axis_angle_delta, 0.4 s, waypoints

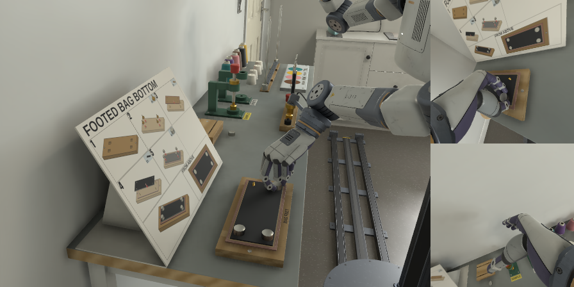R 543 -362 459, 49 66 -57, 75 -65 -11, 96, tips 15 -12 123, 21 106 124, 4 106 125, -13 107 122, -28 104 102. L 470 249 42, 0 1 -100, -88 -47 0, 16, tips 16 -32 124, 23 -63 125, 6 -63 125, -10 -40 63, -21 -39 56. Base. Camera 576 1036 515, 5 -90 -43, -100 -6 2

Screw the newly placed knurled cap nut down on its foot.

right position: 0.1 0.0 0.0; rotation: -0.11 0.14 0.98 0.8
left position: 0.0 0.0 0.1; rotation: -0.01 0.00 -1.00 48.2; gripper: 0.0; thumb: 0.0 -1.4 -0.5; index: -0.1 0.5 -0.2; middle: -0.1 0.7 -0.3; ring: 0.0 0.0 -0.4; little: 0.0 -0.1 -0.3
base: 0.0 0.1 0.0
